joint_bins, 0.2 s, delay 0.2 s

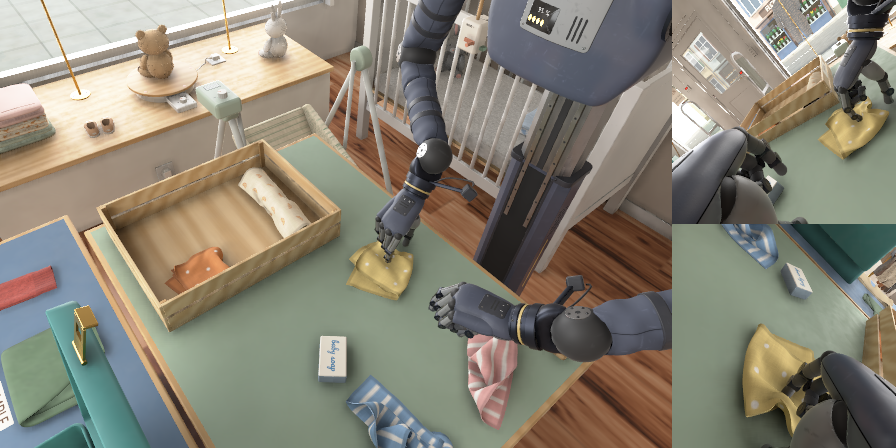R joints -12 25 -49 108 -24 -56 55, 311 -82 816, 2 0 -100, 99 15 2, 33, tips 15 14 124, 15 79 125, 6 44 74, -10 41 66, -21 39 59. L joints 21 50 -54 95 112 -36 -80, 425 135 918, 10 -36 -93, -23 90 -38, 30, tips 15 -16 124, 15 -78 125, 7 -44 75, -10 -40 66, -22 -40 59. Torso joints 878. Base. Camera 872 329 1604, -46 -51 -72, -76 65 3

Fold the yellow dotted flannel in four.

127 130 129 138 132 120 124 85 128 128 128 128 129 128 128 128 128 128 128 128 128 128 128 128 128 128 128 128 128 128 79 128 128 128 128 128 128 128 128 128 128 128 128 128 128 128 128 128 128 128
